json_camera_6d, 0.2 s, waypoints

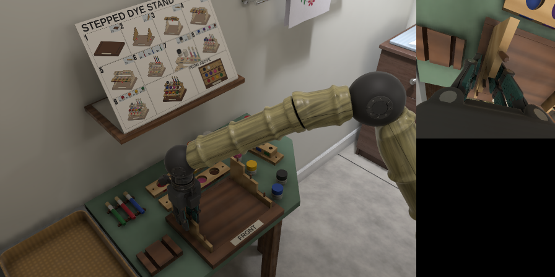R -61 236 1140, 4 77 64, 76 -43 48, 26. Base. Camera 976, -4 -77 -63
{"arm": {"position": [-0.061, 0.236, 1.140], "rotation": [-0.644, -0.468, 0.605, 0.764, -0.433, 0.479], "gripper": 0.026}, "base": [0.000, 0.000, 0.000]}

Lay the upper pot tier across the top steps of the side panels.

{"arm": {"position": [-0.061, 0.236, 1.140], "rotation": [-0.645, -0.467, 0.605, 0.764, -0.433, 0.479], "gripper": 0.026}, "base": [0.000, 0.000, -0.001]}
